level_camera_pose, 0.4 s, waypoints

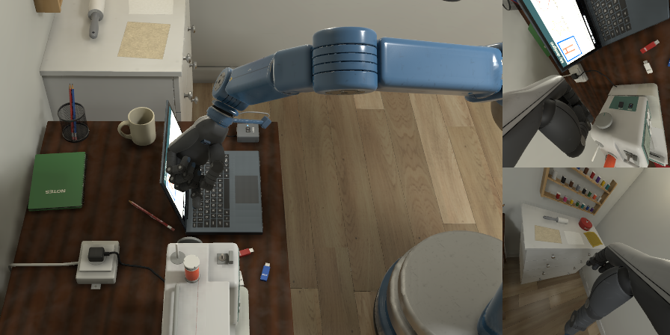R 165 1094 1750, 0 100 0, -73 0 69, 136, tips 21 -16 175, 30 148 177, 6 149 178, -18 150 173, -40 147 146. L -88 1248 992, -6 37 -93, 68 -67 -31, 0, tips 30 -63 114, 24 -68 177, 9 -62 105, -14 -57 94, -32 -55 85. Camera 2286, 2 75 66, 100 -3 0
R541773688500600500427500569136t500500500i500500500m500500500r500500500l500500500 L478812498494537407568433469000t500500500i500500500m500500500r500500500l500500500

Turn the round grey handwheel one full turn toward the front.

R541773687 L478812499494538408568434468000m500500501
